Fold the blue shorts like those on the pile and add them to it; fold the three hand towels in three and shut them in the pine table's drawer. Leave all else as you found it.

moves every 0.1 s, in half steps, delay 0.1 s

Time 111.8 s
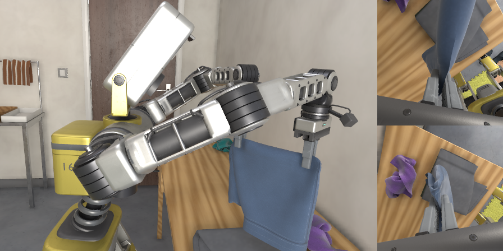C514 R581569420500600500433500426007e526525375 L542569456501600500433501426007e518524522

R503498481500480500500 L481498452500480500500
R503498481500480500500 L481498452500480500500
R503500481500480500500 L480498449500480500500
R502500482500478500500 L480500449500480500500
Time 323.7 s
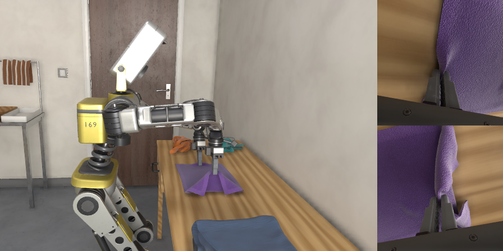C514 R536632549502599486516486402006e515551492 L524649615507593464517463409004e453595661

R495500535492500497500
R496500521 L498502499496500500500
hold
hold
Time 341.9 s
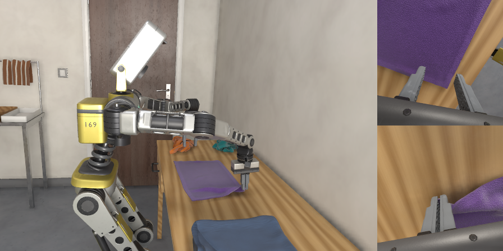C514 R569642534509600501402509485003e516561487 L508618603500600500405500467050e468580660

L504504474500484500490e521490490
L508508450500470500500e539490475
L508508439500464500500e546496465
L508508439500462500500e544494464
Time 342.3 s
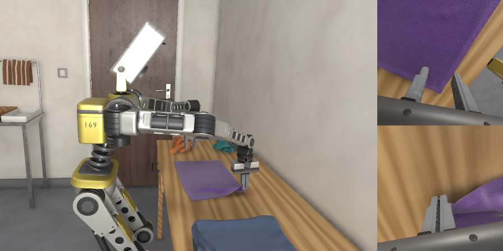C514 R569642534509600501402509485003e516561487 L509619594500600500413500451040e475579656

L509510442500462500500e542498460
L509510442498464499500
L508510439498464499500
L508508439500464500500
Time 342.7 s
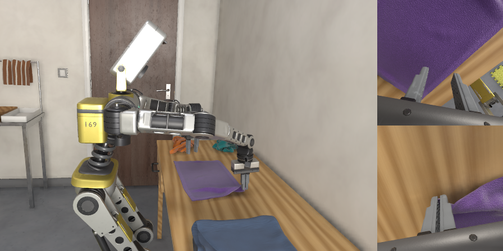C514 R569642534509600501402509485003e516561487 L511621581500600500429500429040e483580646

L509508442500464500500e536494454
L509510442500464500500e534486458
L506510438500466500500e532496449
L501512435503470499500
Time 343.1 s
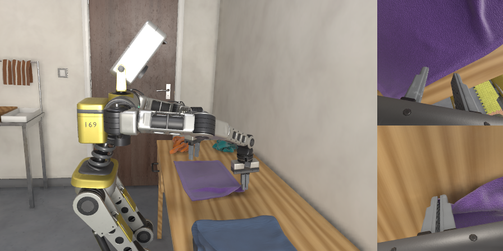C514 R569642534509600501402509485003e516561487 L513623568500600501451501413040e491579636

L500512433504474498500
L501512435504474498500
L501514435503474499500
L501514435503474499500
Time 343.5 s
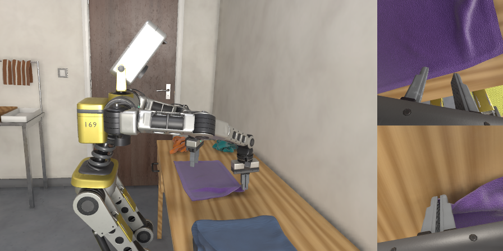C514 R569642534509600501402509485003e516561487 L514626554500600504469504405040e497581621

L500512433503474499500
L500512433503474499500
L501514435504474498500
L501514435504474498500
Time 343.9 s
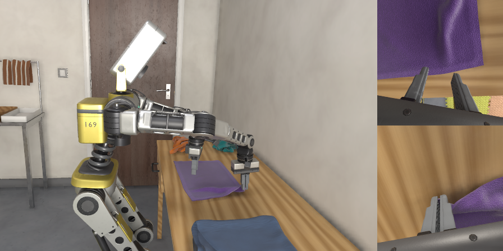C514 R569642534509600501402509485003e516561487 L514629539500600507488507401040e499583606

L501512432503474499500
L501512432503474499500
L500512433504474498500
L501512439502476497500
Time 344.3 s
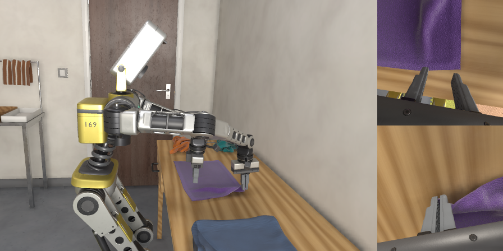C514 R569642534509600501402509485003e516561487 L514632525499599510508510401040e498584589

L500508462501486498500e494494461
hold
hold
hold
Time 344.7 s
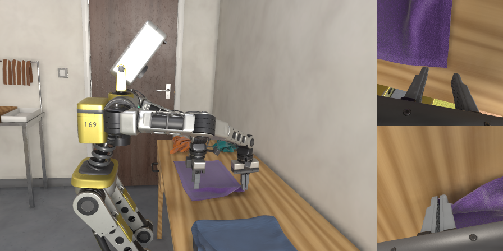C514 R569642534509600501402509485003e516561487 L514633520499599511515511402040e497583584

L500518500500492500500
L502536501499486502500
L502544501499484502500
L503544502500484500500
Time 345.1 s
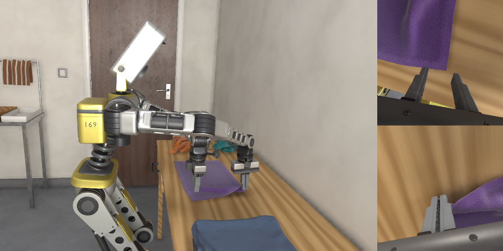C514 R569642534509600501402509485003e516561487 L514639520497599510523510403040e496586584

L502544501498484499500
L501540503498486499500
L501526503500492500500
hold
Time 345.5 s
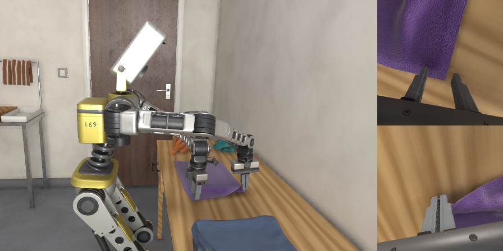C514 R569642534509600501402509485003e516561487 L515647521496599509532510406040e494590584

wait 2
L502500501
L502502501
L500506500
L500508500
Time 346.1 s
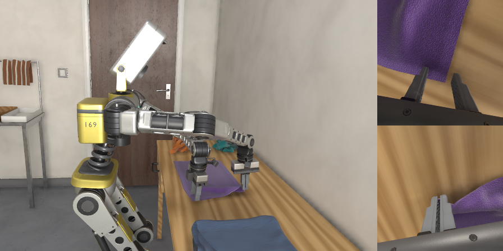C514 R569642534509600501402509485003e516561487 L515647521496599509532510406040e494591584

L500506500
L500506500
L499506502
L499506502
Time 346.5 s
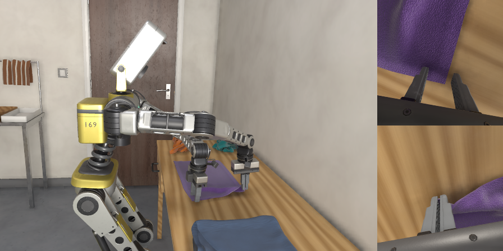C514 R569642534509600501402509485003e516561487 L515649521496599509532510406040e494591584

L500506500
L500506500
L500506500
L500508500
hold
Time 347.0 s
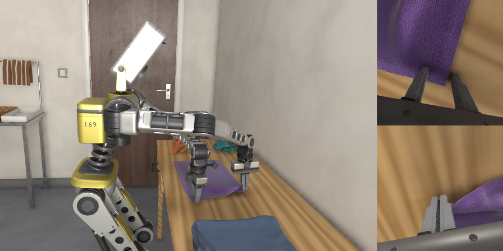C514 R569642534509600501402509485003e516561487 L515650521497600509532510406040e494592584

L499506502
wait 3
L500506500502500501487
hold
L499504502
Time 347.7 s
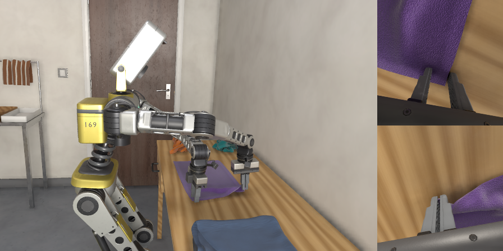C514 R569642534509600501402509485003e516561487 L515650521497600509532510406027e494592584

hold
hold
hold
hold
L499506502
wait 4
L499504502
hold
hold
L499506502
hold
hold
hold
L499504502
hold
L499506502
hold
hold
L499504502
hold
L499506502
hold
hold
hold
L499504502
hold
L499506502
hold
hold
hold
L499504502
hold
L499506502
hold
hold
hold
L499504502
hold
L499506502
hold
hold
hold
L499504502
hold
L499506502500500500490
L499506502500500500490
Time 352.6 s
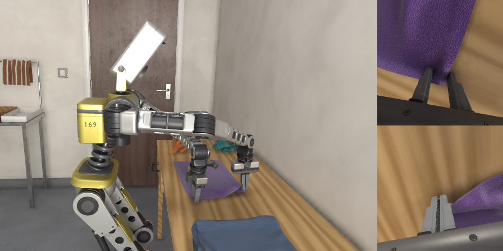C514 R569642534509600501402509485003e516561487 L515650521497600509532510406026e494592584

L499504502500498500496
hold
hold
L498506499
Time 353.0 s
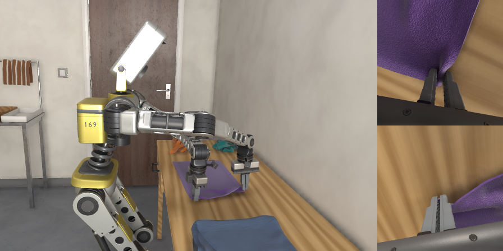C514 R569642534509600501402509485003e516561487 L515650521497600509532510406013e494592584

L498506499499500502493
L498506499499500502493
L500506500
L500506500500500500500
hold
L500504500500500500490
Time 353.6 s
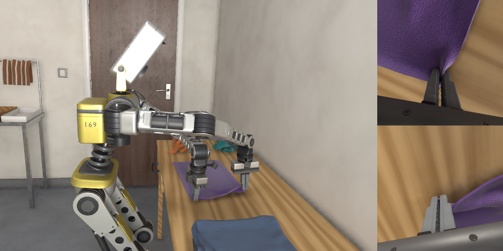C514 R569642534509600501402509485003e516561487 L515650521497599509532510406006e494592584

hold
hold
L500506500
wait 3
R502486511502500501500 L496480514497506498500
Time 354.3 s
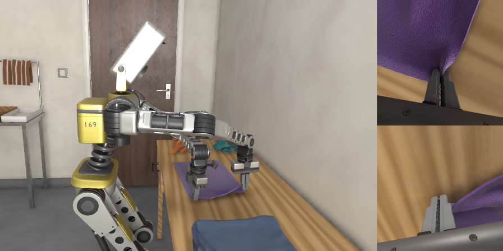C514 R569642534509600501402509485003e516561487 L515650521497599510532510406004e494592584

R504472524501500503500 L493456526493510493500
R502464530 L491442532491512492500
R501464529501500503500 L492438531492512495500
R504464527501500503500 L493440529492512495500
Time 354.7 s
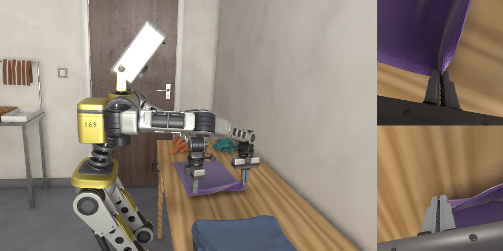C514 R570636539507600501401507485003e516559491 L513640526502600505526504403004e497590595

R504464527501500503500 L494442532494512494500
R499460523500500500500 L493446541497514493500
R498456518499500497500 L493452545500516496500e512462548
R498454515500500496500 L493454548502516497500e513450551
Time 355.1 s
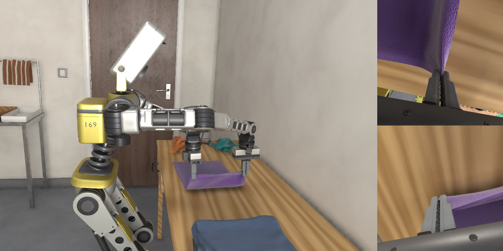C514 R570628544506600501401506485003e516555495 L512628534507600501516499401004e499584606

R498454515502500494500 L493454548502516497500e511440550
R499454513 L492456550502516497500e506442551
R496456514500500496500 L494456551502518497500e499456549
R498454515500500496500 L495456549502518497500e496460547
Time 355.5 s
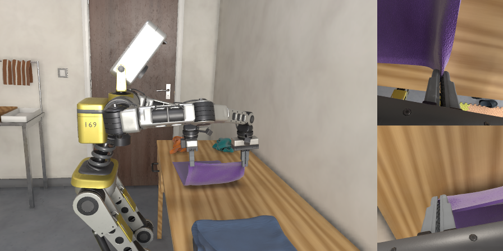C514 R569618547509600502402509485003e515549495 L510618545510599501505501400004e500573617

R498454515500500496500 L493454548504516498500e494450546
R498454515500500496500 L493454548505516496500e492446547
R497454512502500494500e494470501 L495454549503518495500e485462545
R495456508502500494500 L499454547503520495500e486466544
